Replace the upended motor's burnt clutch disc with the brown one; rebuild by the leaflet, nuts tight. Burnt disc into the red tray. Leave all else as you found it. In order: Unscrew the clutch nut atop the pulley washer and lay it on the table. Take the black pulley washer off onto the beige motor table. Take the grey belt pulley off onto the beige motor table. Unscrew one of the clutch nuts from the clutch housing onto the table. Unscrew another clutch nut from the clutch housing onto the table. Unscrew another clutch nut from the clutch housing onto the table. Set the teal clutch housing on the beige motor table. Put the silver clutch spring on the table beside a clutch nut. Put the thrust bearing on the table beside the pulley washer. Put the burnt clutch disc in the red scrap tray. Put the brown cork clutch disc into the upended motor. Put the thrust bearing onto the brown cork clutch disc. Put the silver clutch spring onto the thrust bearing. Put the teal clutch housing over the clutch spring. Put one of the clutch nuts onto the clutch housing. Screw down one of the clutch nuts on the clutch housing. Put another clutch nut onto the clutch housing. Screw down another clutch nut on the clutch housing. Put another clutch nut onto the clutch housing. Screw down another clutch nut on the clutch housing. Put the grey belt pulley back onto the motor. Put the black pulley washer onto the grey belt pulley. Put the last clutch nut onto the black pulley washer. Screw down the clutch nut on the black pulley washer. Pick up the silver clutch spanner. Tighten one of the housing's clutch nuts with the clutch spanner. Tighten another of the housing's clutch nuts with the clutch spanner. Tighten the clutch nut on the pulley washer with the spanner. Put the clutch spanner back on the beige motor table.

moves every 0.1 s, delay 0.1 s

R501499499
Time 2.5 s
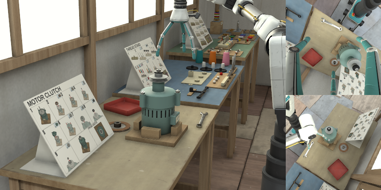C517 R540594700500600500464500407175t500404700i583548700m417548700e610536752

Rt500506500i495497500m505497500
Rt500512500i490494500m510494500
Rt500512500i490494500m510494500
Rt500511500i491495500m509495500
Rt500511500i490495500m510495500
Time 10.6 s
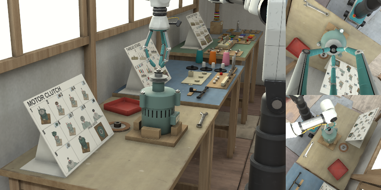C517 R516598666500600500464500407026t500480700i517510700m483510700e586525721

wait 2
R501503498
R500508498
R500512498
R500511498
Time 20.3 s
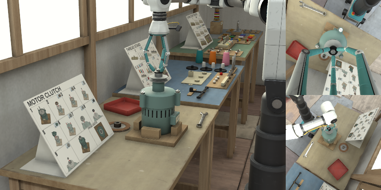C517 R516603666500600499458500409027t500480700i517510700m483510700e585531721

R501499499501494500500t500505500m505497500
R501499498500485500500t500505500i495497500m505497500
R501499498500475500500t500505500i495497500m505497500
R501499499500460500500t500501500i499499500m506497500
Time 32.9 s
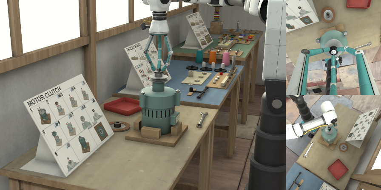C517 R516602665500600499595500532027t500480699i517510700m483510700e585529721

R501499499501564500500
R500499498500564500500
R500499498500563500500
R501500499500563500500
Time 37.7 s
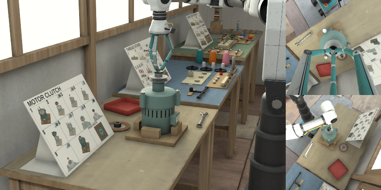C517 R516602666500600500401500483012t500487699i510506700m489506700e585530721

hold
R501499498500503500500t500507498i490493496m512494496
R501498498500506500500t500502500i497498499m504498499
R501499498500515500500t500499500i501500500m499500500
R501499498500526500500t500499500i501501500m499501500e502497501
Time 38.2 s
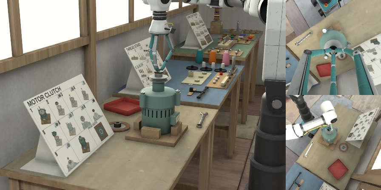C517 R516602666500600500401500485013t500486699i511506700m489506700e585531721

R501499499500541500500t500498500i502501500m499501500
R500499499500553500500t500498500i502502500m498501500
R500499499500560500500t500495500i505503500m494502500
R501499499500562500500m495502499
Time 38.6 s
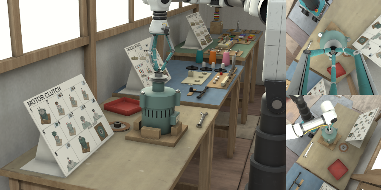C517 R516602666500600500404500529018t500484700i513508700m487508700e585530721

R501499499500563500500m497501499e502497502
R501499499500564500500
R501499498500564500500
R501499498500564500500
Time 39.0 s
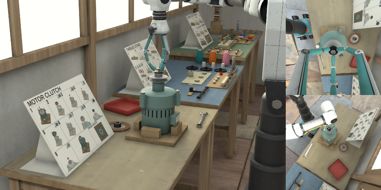C517 R516602666500600500451500587027t500480699i517510700m482510699e585529721

R501499499500563500500
R501499499501563500500e502499501
R501499499501563500500
R500499498500564500500
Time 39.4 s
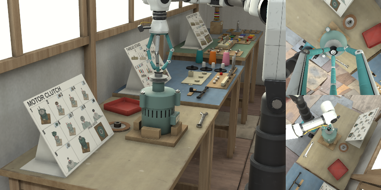C517 R516602666500600500527500596027t500480699i517510700m482510699e585529721

R500500498500564500500
R501499499500564500500
R501499499500563500500
R501499499500563500500
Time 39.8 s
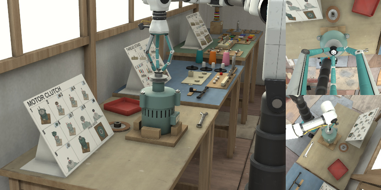C517 R516602666500600500582500557027t500480699i517510700m482510699e585529721

R501499499500564500500
R501499499501564500500
R501499498501564500500
R500499498500563500500
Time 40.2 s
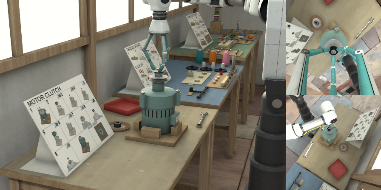C517 R516602666500600500596500473027t500480699i517510700m482510699e585530721

R500499498500563500500
R501499499500564500500
R501499499500564500500
R501499498500564500500
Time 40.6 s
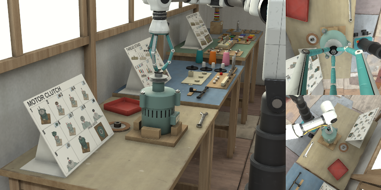C517 R516602666500600500550500413027t500480699i517510700m482510699e585530721

R501499498500563500500
R501499498500560500500
R501500499500542500500
R501500499e502481499
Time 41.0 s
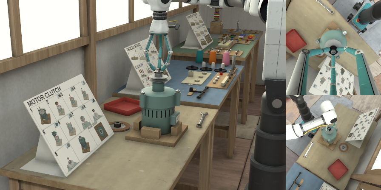C517 R516602666500600500475500403027t500480699i517510700m482510699e585531721

hold
hold
hold
R500499498500498500500t500505500i495497499m504498500
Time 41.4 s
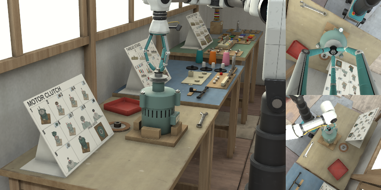C517 R516602666500600500458500409027t500480699i517510700m482510699e585531721

R500499498500494500500
R501499498500485500500t500505500i495497500m504498500
R501499499500474500500t500505500i496497500m504498500
R501499499500459500500t500501500i496497500m504498500
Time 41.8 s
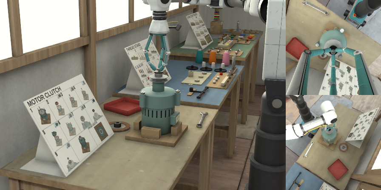C517 R516602666500600500468500405017t500485700i512507700m487508699e585531721

R500499499500446500500i500499500m504498500
R500499498500438500500t500504498i496497498m503498498
R500499499501434500500t500509497i491494496m508496497e503499502
R501499499500434501500t500513496i485490494m512493495
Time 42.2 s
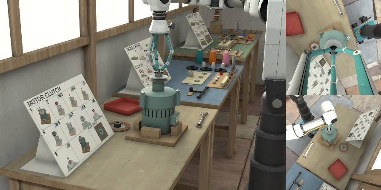C517 R516602666500600499532499405015t500486699i511508700m488506699e585532721

R501499498500433501500m513493495
R501499498500434500500i486489494
R500499498501433500500
R500499498500434500500e502498501
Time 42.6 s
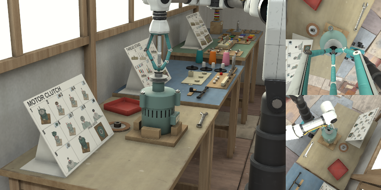C517 R516602666500600500591500459013t500487699i510507699m489506699e585532721

R500499498500433500500
R501499499500434500500
R501499498500433501500
R500499498500434501500
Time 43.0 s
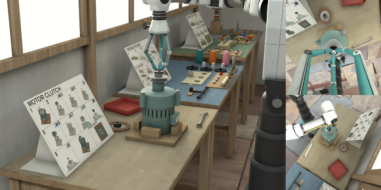C517 R516602666501600500596499529013t500488699i510507699m489507699e585532721

R500499499500434500500
R500499499500434500500
R500499498500433500500e502500501
R500499499500433500500
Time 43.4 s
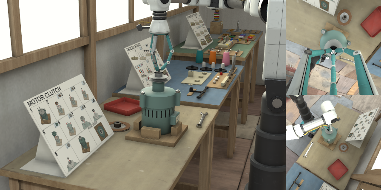C517 R516602666500600500536500593013t500488699i510507699m489506699e585533721

R500499498500433500500
R500499498500434500500
R500499498500434500500t500510497i487489494m514493495e502500501
R501499499500434500500
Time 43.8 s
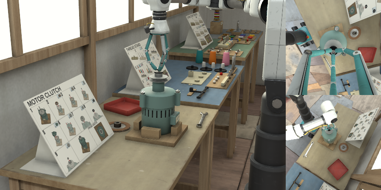C517 R516602666500600500456500590013t500487699i510507699m488506699e584533721

R501499498500433500500
R501499498500433500500
R501499498500433500500e504500502
R500499498500434500500
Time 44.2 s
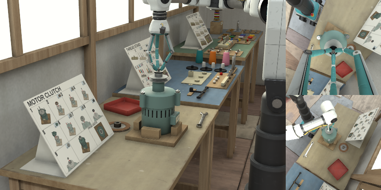C517 R516602666500600500404500529012t500487699i511506699m489506699e585533721

R500499498500438500500
R501500498500456500500
hold
R501499499500493500500
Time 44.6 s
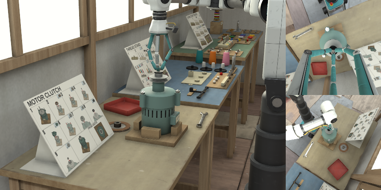C517 R516602666500600500407500464012t500487699i511506699m490506699e585533721

Rt500507498i490493496m508495497
hold
hold
R501497498
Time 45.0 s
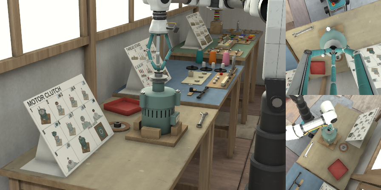C517 R516602666500600500408500461013t500487699i511506699m489506699e585533721

R501494498
R501489498
R501487498
R501490499
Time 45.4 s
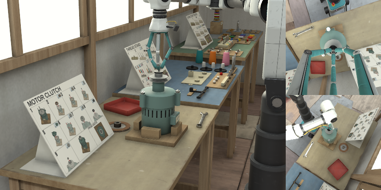C517 R516600666500600500408500461013t500487699i511506699m489506699e585533721

hold
R500498499
hold
hold
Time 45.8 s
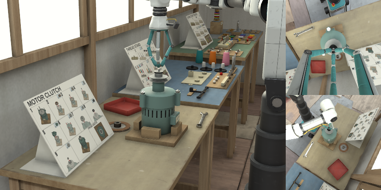C517 R516598666500600500408500461013t500487699i511506699m489506699e585532721

R501490499
R500481500500501500500
R497479503500505500500
R494484508500509500500i489494496m507494497
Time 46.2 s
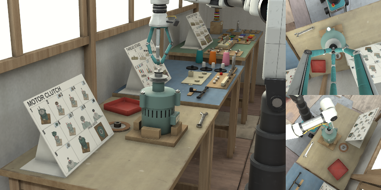C517 R516595666500600500408500462013t500487699i511506699m489506699e585531721

R489493514501514500500
R486501519501518500500
R485507521501522500500
R485512521500523500500e503502502
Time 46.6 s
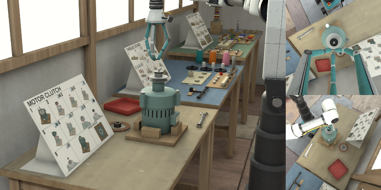C517 R512592672500600500402500479013t500487700i511507699m489506699e584530721

R486515519500523500500
R487518518500523501500
R488520516501523501500
R489523515501523501500
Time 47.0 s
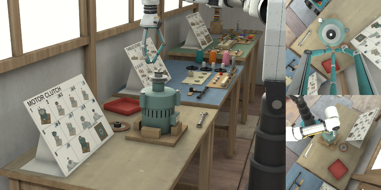C517 R507598679500600500400500508013t500487699i511507699m489506699e584531721

R490524514500523501500
R490524514500523501500
R490524514500523500500
R490524514500523500500
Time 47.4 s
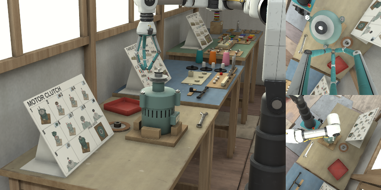C517 R503607685500600500407500536013t500487699i511507699m489506699e584534721

R489524514500523500500
R490524514501523501500i491493496m508496497
R490524514501523501500
R490524514501523501500
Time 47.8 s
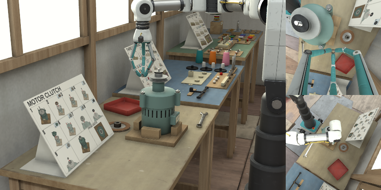C517 R499616690500600500421500561013t500487699i511506699m489506699e583538720

R490524513500523500500
R490524513500523500500
R490525513500522501500
R490525513501522501500
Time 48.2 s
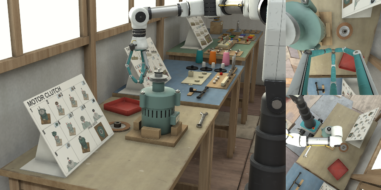C517 R495625695501600500441501581013t500487699i511506699m489506699e581542719

R492525513501523501500
R491525512500523500500
R492525511500523500500
R491525511500523501500e491510493
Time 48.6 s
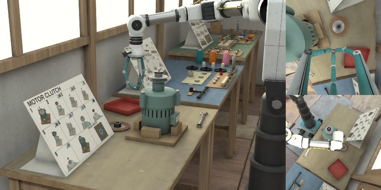C517 R492634700501600500466500594013t500487699i511506699m489506699e578546717

R493525510501523501500
R494525509501523501500i489494496m507494497
R495525506500523501500
R496525505500523500500
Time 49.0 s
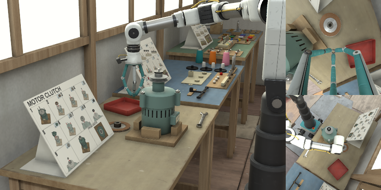C517 R489644704500600500494500600013t500487699i511507699m489506699e575549715

R498524503500523500500
R499524501501522500500
R500527500501519501500
R500529499501515501500
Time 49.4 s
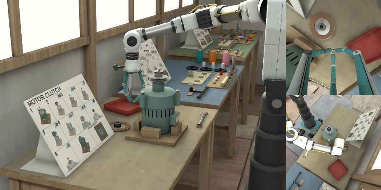C517 R488653706501600500522500598013t500487699i511507699m489506699e573554713

R501528499500510501500
R500524499
R501522500
R501521499
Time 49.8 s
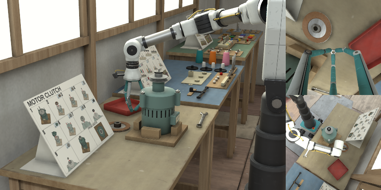C517 R488662706500600500533500594013t500487699i511507699m489506699e572559710

R501521499
R501520499
R501519499
R501517498
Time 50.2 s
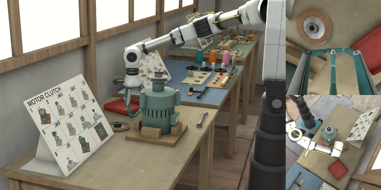C517 R488671706500600500533500594013t500487699i511507699m489506699e571563708

R500511498t501508497i490492495m507496497
hold
hold
R501499499
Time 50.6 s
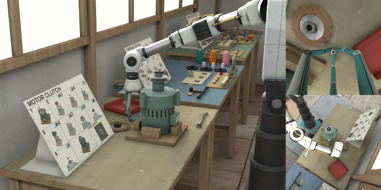C517 R487675706500600500533500594013t500487699i511506699m489506699e570566706

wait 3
R501499499500500499500t500504499i495497498m504497499
Rt500501500i500500501m500500501
Rt500499500i501500500m499501500
Rt500498500i501501500m498501500
